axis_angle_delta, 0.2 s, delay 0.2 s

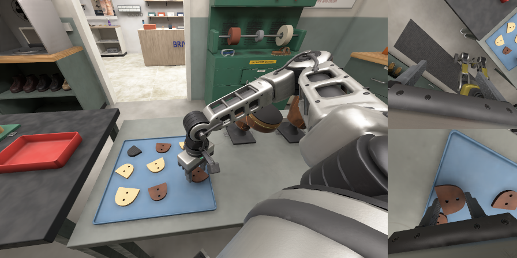R 321 -227 818, 0 0 -100, -9 100 0, 54. L 313 323 1198, 0 0 -100, 0 -100 0, 110. Base. Head -38 40. Camera 107 -52 1246, 61 -47 -64, -61 -79 0

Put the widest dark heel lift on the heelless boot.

right position: 0.8 -5.1 6.7; rotation: 0.01 -0.01 -1.00 20.2; gripper: 4.4
left position: 0.0 0.0 0.0
base: 0.0 0.0 0.0
head: 0.0 -0.1
